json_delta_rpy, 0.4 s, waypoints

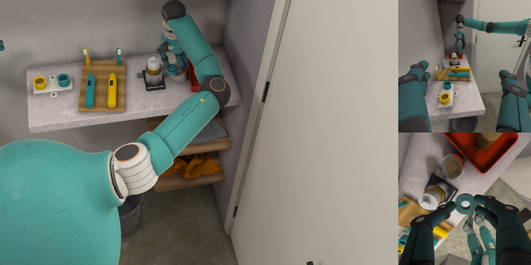R 572 -330 128, 0 0 -100, -65 -76 -1, 34, tips 0 -25 145, 12 25 146, -12 26 146. L 480 207 215, 10 -99 -7, -99 -9 -6, 126, tips 0 75 145, 12 -74 147, -12 -74 147. Base. Camera -618 -320 1357, 60 -6 -80, -2 -100 6

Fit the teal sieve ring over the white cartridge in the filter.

{"right": {"position": {"x": 49.8, "y": 59.4, "z": 13.5}, "rotation": {"roll": -0.3, "pitch": -0.1, "yaw": -7.4}, "grip": 0.15, "thumb": {"thumb_x": 0.0, "thumb_y": 10.5, "thumb_z": -3.0}, "index": {"index_x": 0.0, "index_y": -8.6, "index_z": -2.0}, "middle": {"middle_x": 0.0, "middle_y": -8.5, "middle_z": -1.9}}, "left": {"position": {"x": 0.4, "y": 0.5, "z": -0.4}}}
